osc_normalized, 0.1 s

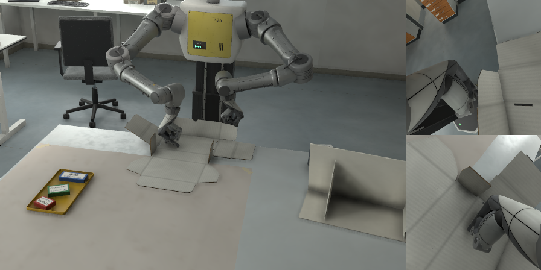R 606 -41 12, -1 53 -85, 2 -85 -53, 0, tips 22 47 87, 20 45 132, 7 47 80, -11 44 71. L 419 152 24, 15 -33 -93, 41 -84 36, 0, tips 23 -48 87, 19 -51 134, 7 -47 81, -11 -43 71. Base. Camera 2429 398 975, -89 -16 -44, -19 98 3

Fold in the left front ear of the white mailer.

[0.000, 0.000, 0.000, 0.000, 0.000, 0.000, 1.00, 0.000, 0.000, 0.000, 0.000, 0.020, 0.006, 0.000, 0.000, 0.000, 0.000, 0.000, 0.000, 0.000, 0.000, 0.000, 0.000, 0.000, 0.000, 1.00, 0.000, 0.000, 0.000, 0.000, 0.000, 0.000, 0.000, 0.000, 0.000, 0.000, 0.000, 0.000, 0.000, 0.000, 0.000]
